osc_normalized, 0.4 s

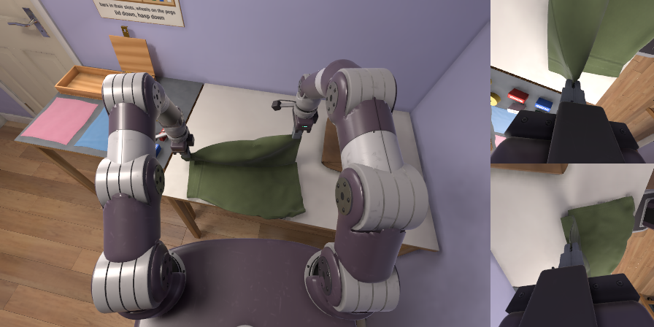R 544 -182 1012, 6 0 -100, -100 0 -6, 3. L 532 233 904, 6 1 -100, -100 -1 -6, 4. Base. Head 0 58. Camera 15 1 1665, 53 0 -85, 0 -100 0

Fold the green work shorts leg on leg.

[-0.306, -0.036, -0.180, 0.000, -0.276, -0.009, 0.95, -0.139, -0.022, -0.077, 0.025, -0.258, 0.001, 0.96, 0.000, 0.000, 0.000, 0.000, 0.000]
